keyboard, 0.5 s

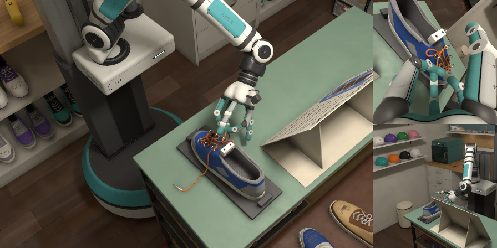R 38 1001 681, -41 59 -69, -77 18 62, 0, tips 0 -6 136, 91 -30 144, 6 5 137, -5 3 137, -92 -30 144. Base. Camera 1114, -7 81 58, 100 8 0

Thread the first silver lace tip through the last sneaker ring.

> a2 r28 w11 k1 e23 l32 index -1 1 1 middle 0 -1 -1 ring 1 -1 -1 little 1 1 0
